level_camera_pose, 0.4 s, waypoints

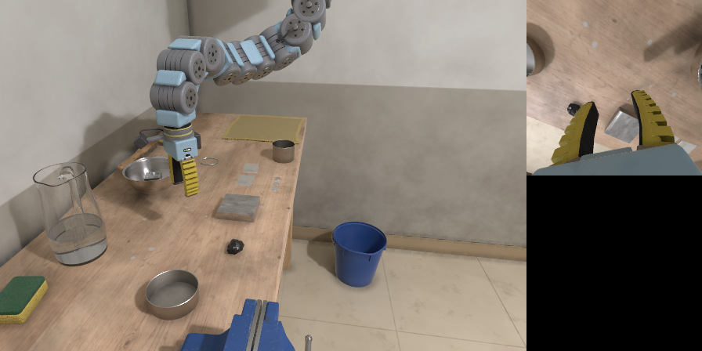R -193 426 769, 0 100 0, -58 0 81, 57. Base. Camera 551, 0 46 89, 100 0 0
R452607442500600500442500581057 B500500500

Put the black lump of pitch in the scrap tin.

R479613424500600499424500565056
